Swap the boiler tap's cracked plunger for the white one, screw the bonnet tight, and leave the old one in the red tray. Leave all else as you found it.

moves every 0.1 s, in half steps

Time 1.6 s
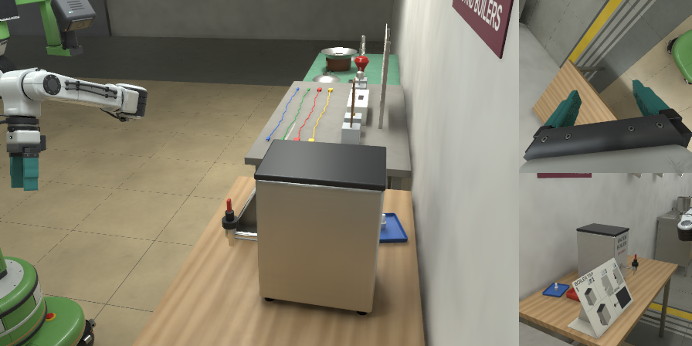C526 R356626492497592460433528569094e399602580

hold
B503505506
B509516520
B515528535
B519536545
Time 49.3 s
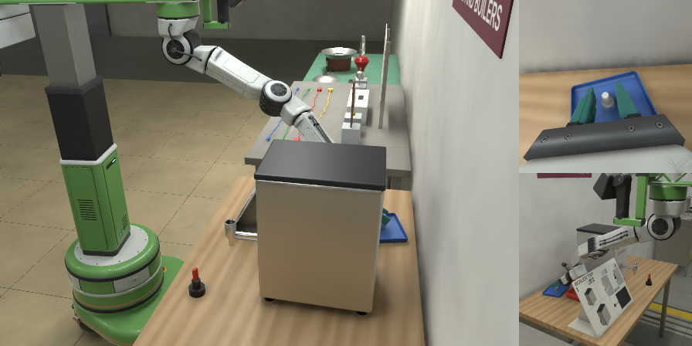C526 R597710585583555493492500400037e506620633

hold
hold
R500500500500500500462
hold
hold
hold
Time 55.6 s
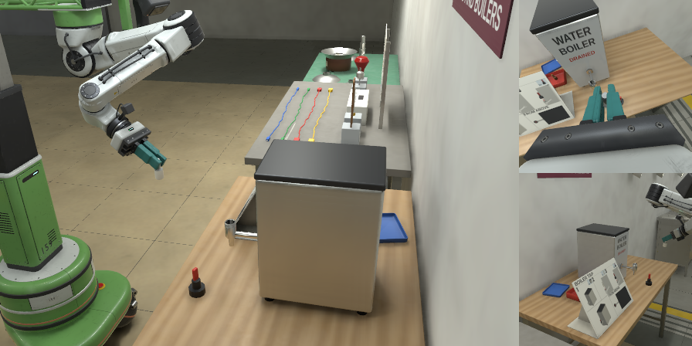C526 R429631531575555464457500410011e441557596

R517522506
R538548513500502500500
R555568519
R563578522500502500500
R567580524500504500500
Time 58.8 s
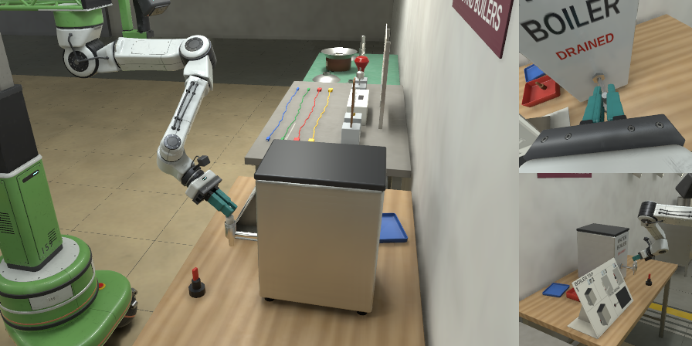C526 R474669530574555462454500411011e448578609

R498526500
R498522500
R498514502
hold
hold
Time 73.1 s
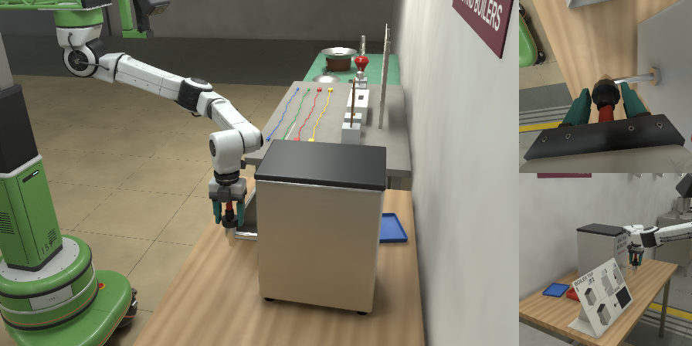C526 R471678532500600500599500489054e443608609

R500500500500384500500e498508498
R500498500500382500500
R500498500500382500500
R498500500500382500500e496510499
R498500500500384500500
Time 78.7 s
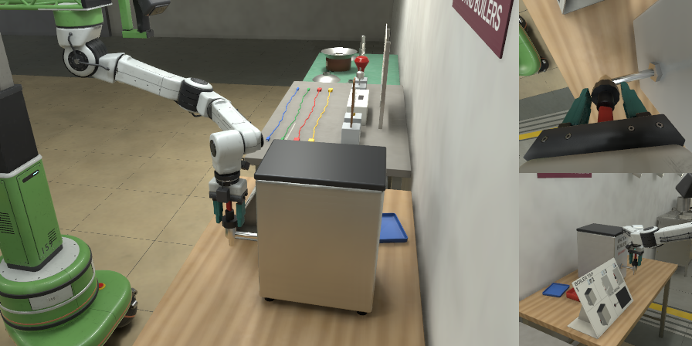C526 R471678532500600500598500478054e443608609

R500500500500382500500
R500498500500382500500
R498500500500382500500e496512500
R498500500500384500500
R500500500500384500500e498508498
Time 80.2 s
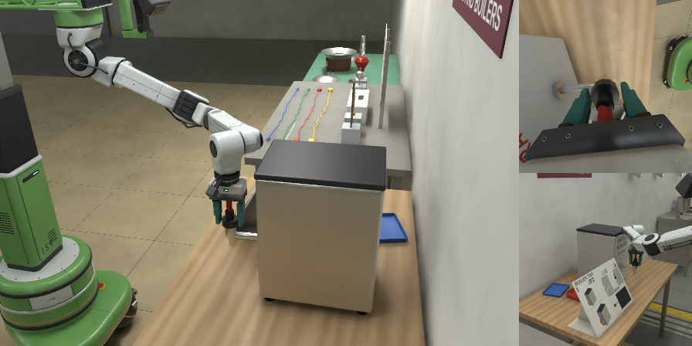C526 R471678532500600500401500512054e439618608

R500498502500468500460
hold
R500500500500506500460
R500500500500548500490
R500500500500592500490
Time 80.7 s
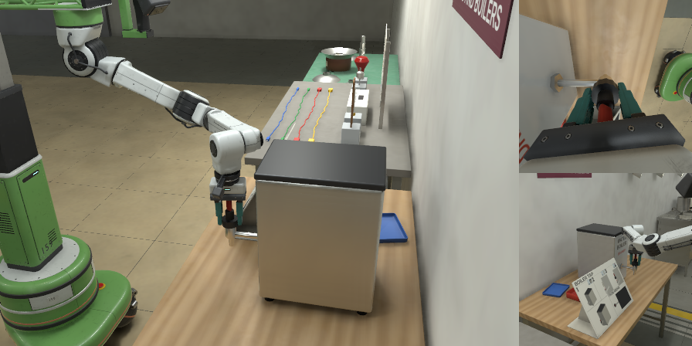C526 R471678532500600500401500512044e439618608

R500500500500612500490e508484503
R500500500500616500500
R500500500500618500500
R498500500500618500500e505486505
R498500500500618500500
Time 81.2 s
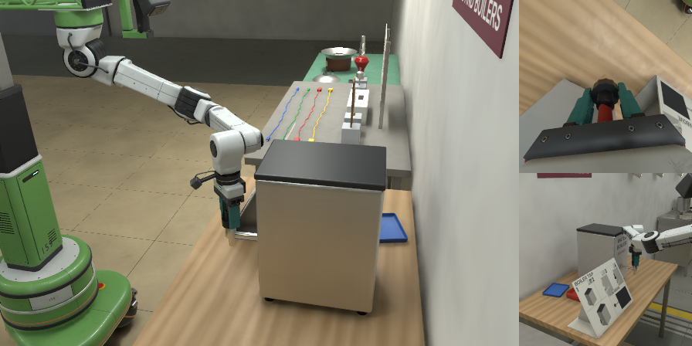C526 R471678532500600500463500593044e441614608

R498500500500618500500
R498500502500616500500e507484505
R498500502500616500500
R498500502500618500500
R498500502500618500500
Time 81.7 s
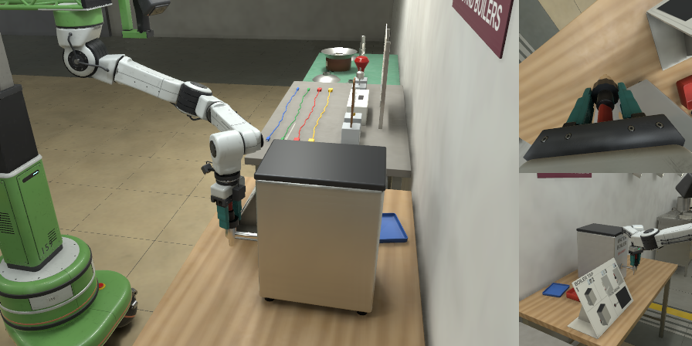C526 R471678532500600500565500576044e442611608

R498500502500618500500e504488503
R498500502500616500500
R498500502500616500500
R499500504500618500500e504490503
R500500504500618500500
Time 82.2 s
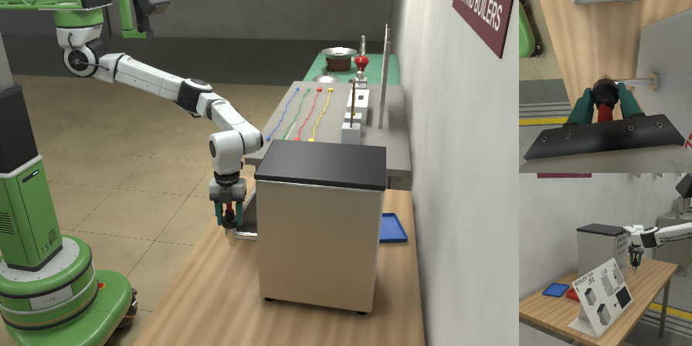C526 R471678531500600500598500478044e443608609

R500500504500610500510
R500500504500572500500
R500500504500524500500
R500500502500460500500e500500502
R500500502500408500500
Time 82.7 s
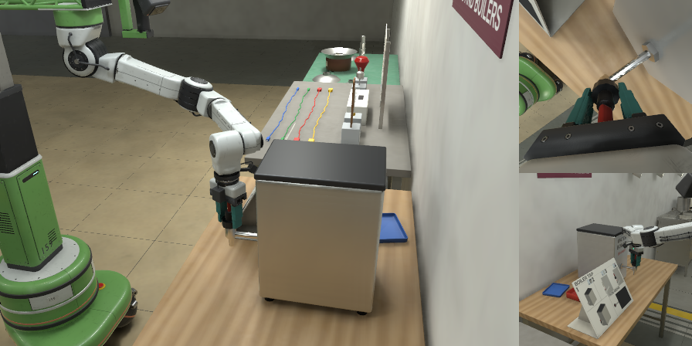C526 R471678532500600500580500440051e443607609

R500498502500386500500e498506502
R500498500500384500500
R500498500500384500500
R500500500500382500500e496510500
R500500500500382500500
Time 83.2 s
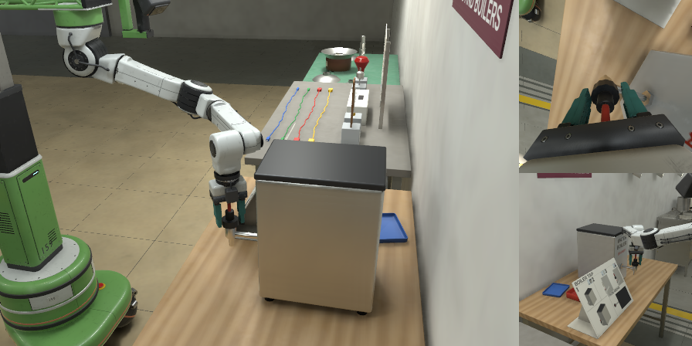C526 R471678532500600500591500542054e442610609

R498500500500382500500e498506500
R498500500500384500500
R500498500500384500500
R500498500498382500500e496512499
R500500500500382500500
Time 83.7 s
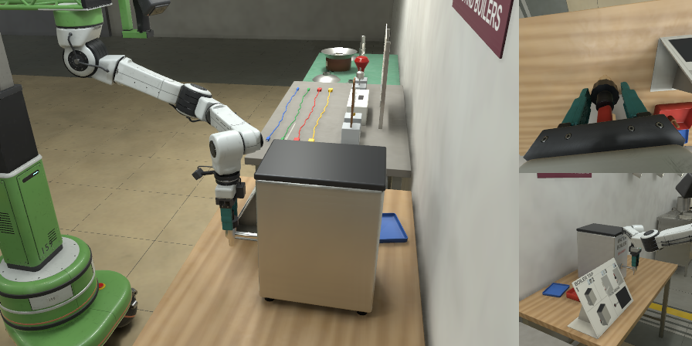C526 R471678532500600500505500600054e441613609

R500500500500384500500
R498500500500384500500e496512499
R498498500500382500500
R500498500500382500500
R500500500500384500500e494512499
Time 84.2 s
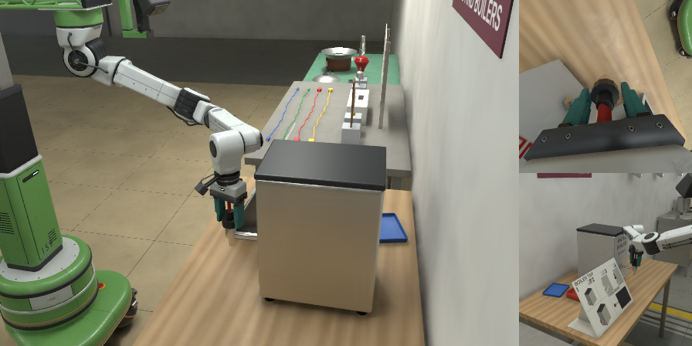C526 R471678532500600500414500551054e439616608

R500500500500392500460
R500498500500428500460
R500500500500468500460
R500500500500490500500
hold
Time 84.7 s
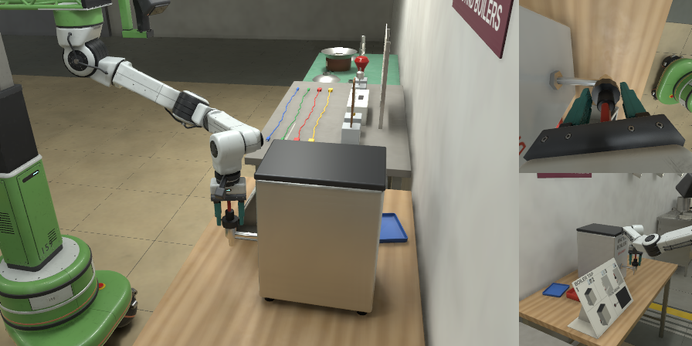C526 R471678532500600500400500497047e439618608

R498500500500500500460
R500500500500500498490
R500500500500500498490
R500498500500500500490
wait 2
R500500500500548500500
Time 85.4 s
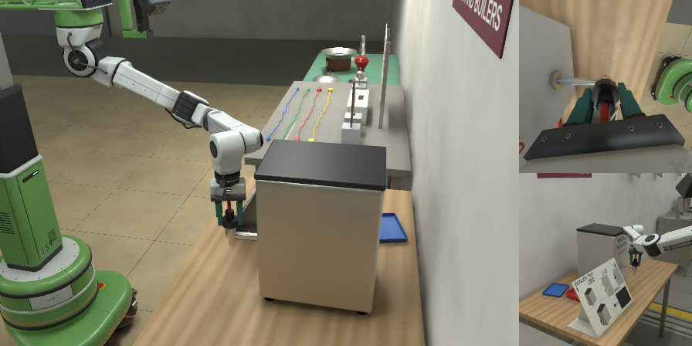C526 R471678532500600500400500501045e438618608

R500500500500598498500e509484505
R500500500500616498500
R500500500500616500500
R500500500500618500500e506486503
R498498500500618500500
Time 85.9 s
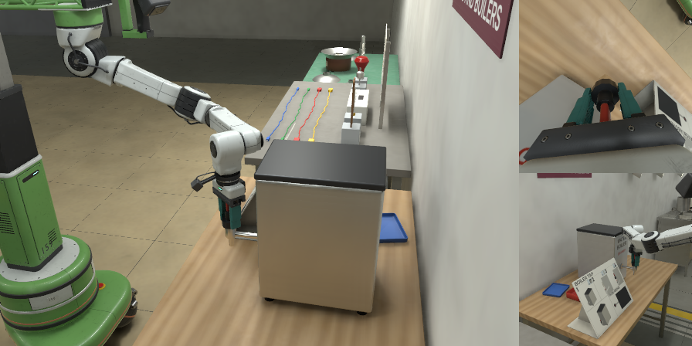C526 R471678532500600500453500588045e440615608

R498498500500616500500
R498498500500616500500e505486505
R498498502500618500500
R498498502500618500500
R498498502500618500500e504488503
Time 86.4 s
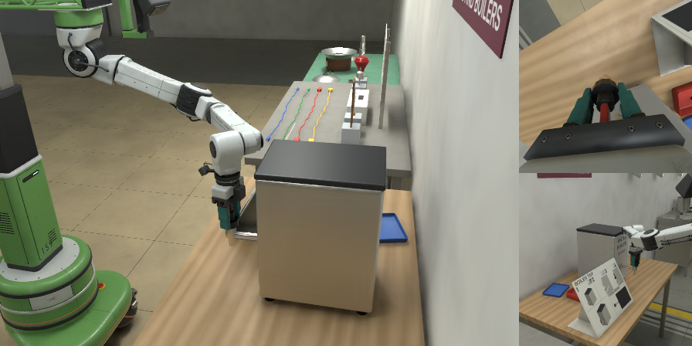C526 R471678532500600500556500583045e442612608

R498498502500618500500
R498498502500616500500e506484503
R498498502500616500500
R498498502500618500500
R499498504500618500500
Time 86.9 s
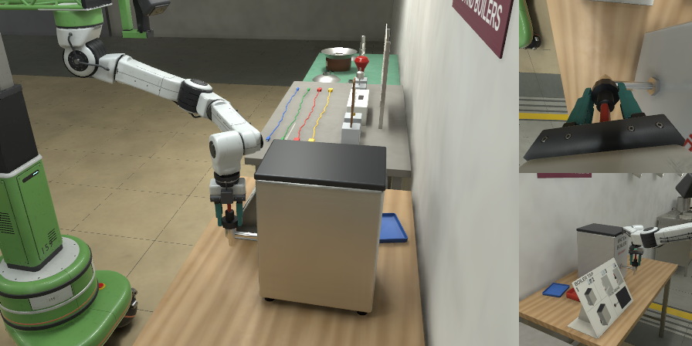C526 R471678531500600500599500488045e443609609

R500498504500616500500e504488501
R500498504500610500510
R500498504500572500509
R500498502500524500500
R500498502500460500500
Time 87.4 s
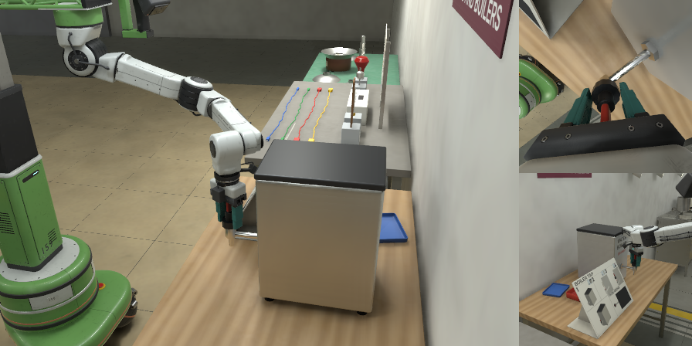C526 R471678532500600500575500434054e443607609

R500498502500410500500e500504500
R500500500500388500500
R500498500500384500500
R500500500500382502500e498508498
R500500500500382500500
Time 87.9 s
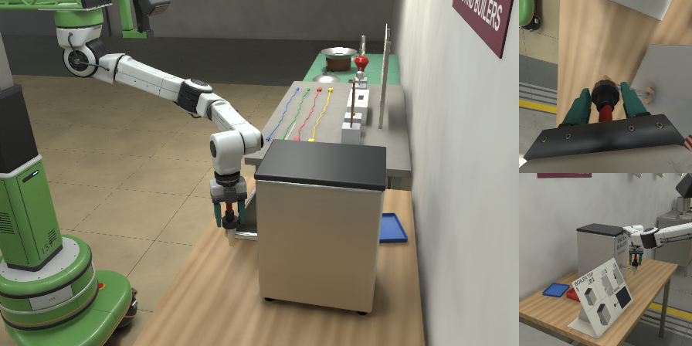C526 R471678532500600500595500532054e443609609

R500498500500382500500
R498498500500384500500e498506498
R500500500500384500500
R500500500500382500500
R498500500500382502500
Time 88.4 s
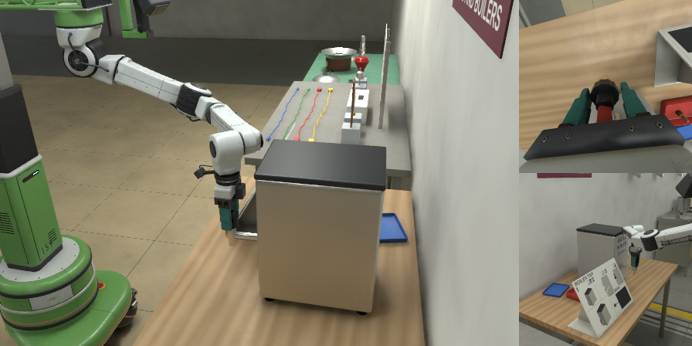C526 R471678532500600500516500599054e442612609

R500498500500384500500e496510499
R500500500500384500500
R500498500500382500500
R498500500500382500500e496512499
R498500500500384500500
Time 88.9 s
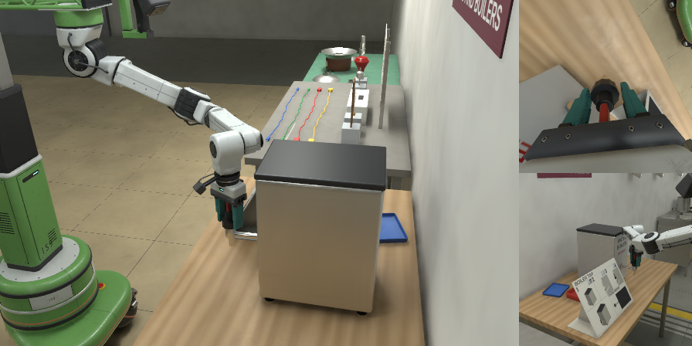C526 R471678532500600500427500568054e440615608

R500498500500384500500
R500498500500390500460e494512499
R500500500500428500460
R500500500500468500460
hold
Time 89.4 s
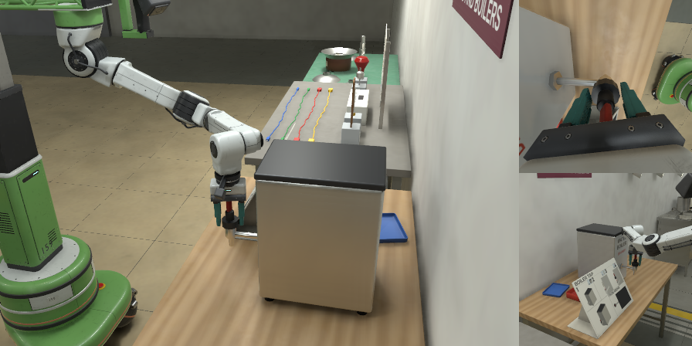C526 R471678532500600500400500498048e439618608

hold
R500498500500500500460
R500498500500500500490
R500498500500500498490
R500498500500500500490
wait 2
R500498500500546500500
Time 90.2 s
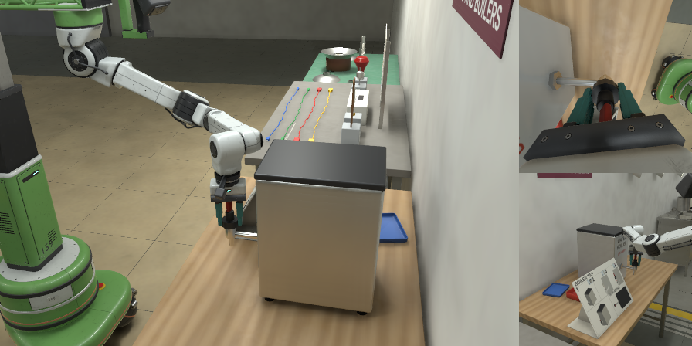C526 R471678532500600500400500501044e439618608

R500498500500590498500e506486503
R500498500500608498500
R500498500500610500500
R500498500500610500500e506486503
R498498500500610500500
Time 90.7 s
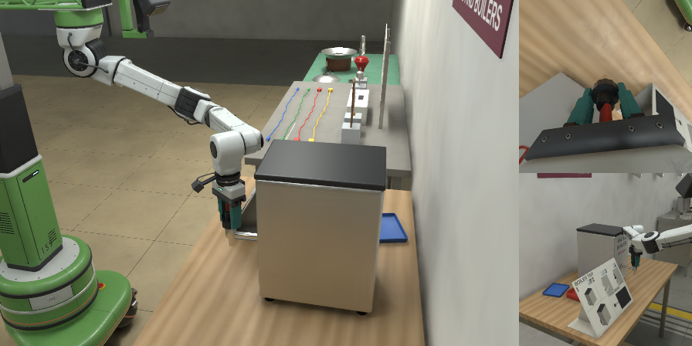C526 R471679532500600500447500585044e440615608

R498498500500612500500
R498498500500612500500e506484501
R498498502500610500500
R498498502500610500500
R498498502500610500500
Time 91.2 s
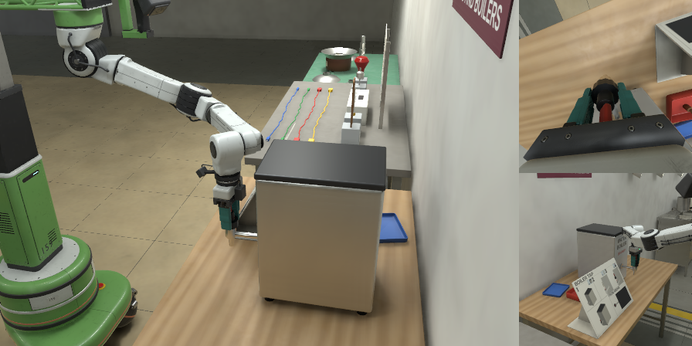C526 R471679532500600500545500589044e441612608

R498498502500608500500e504488503
R498498502500600500500
R498498502500590500500
R498498502500576500500
R498498502500564500500e504490503
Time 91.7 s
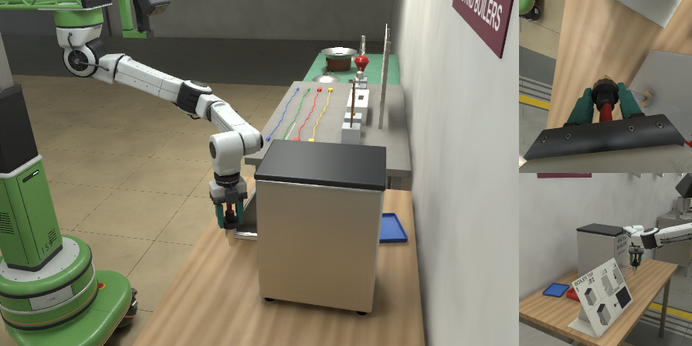C526 R471679531500600500596500527044e442610608

R499498504500550500500
R499498504500538500500
R500498504500534500500
R500498504500532500500
R500498504500524500500
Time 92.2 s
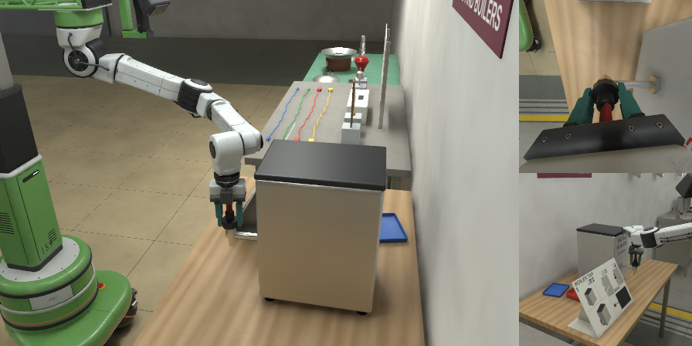C526 R471679532500600500600500494044e443609609

R500498504500516500500
R500498500500498500500
hold
hold
hold
hold
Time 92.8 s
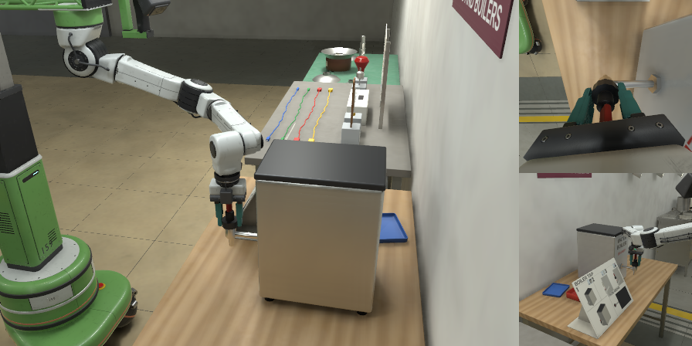C526 R471679532500600499600500493044e443609609

R500500500500512500500
R500500500500524500522
R500500500500522500500
hold
hold
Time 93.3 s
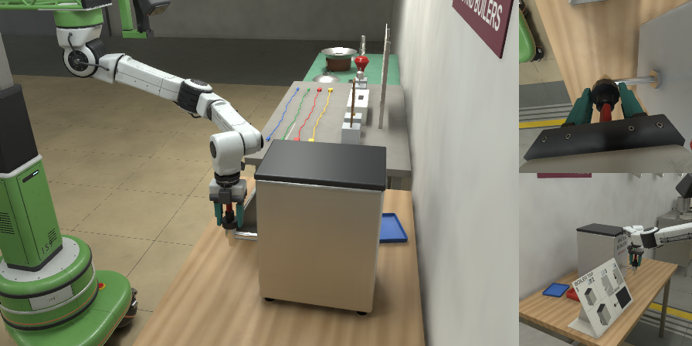C526 R471679532500600499598500483052e443609609

hold
hold
R498494500
R498474500
R500452500
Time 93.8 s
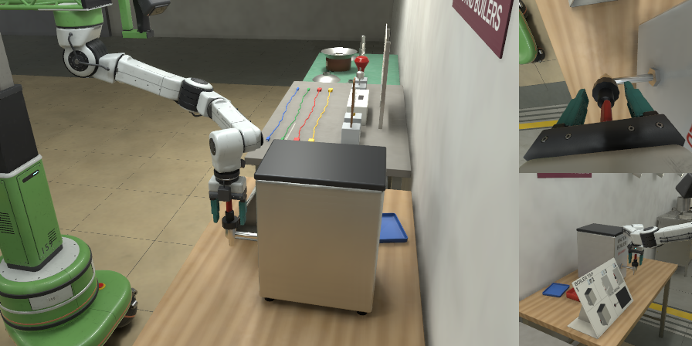C526 R471675532500600499598500481066e443608609

R500434500
R498426500e513458506
R490422503
R478424505
R455436512
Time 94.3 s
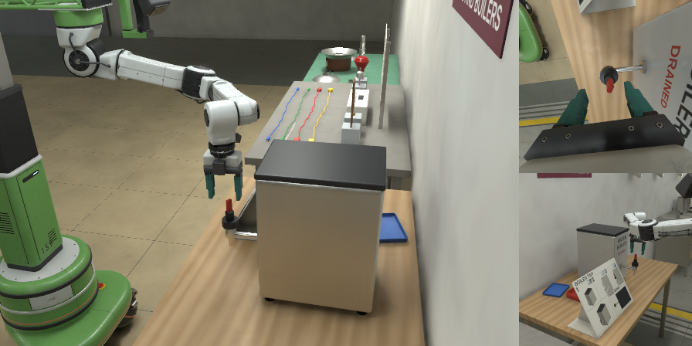C526 R468656532500600499598500481066e446599612

R434448518502500500500
R420458522e506490532
R420462520e505488526
R432470519e504490516
R449480512
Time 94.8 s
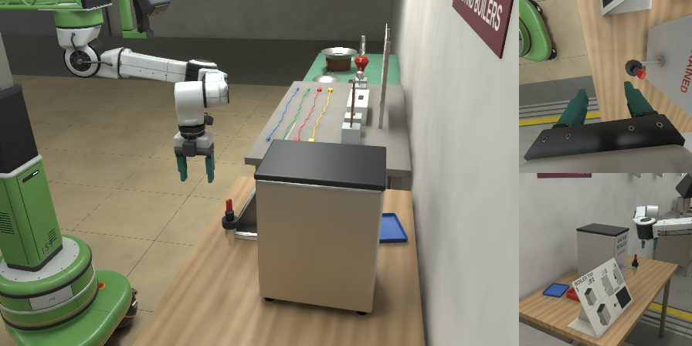C526 R449646538501600500598499481066e448595619

R473490507
hold
R498500500
hold
hold
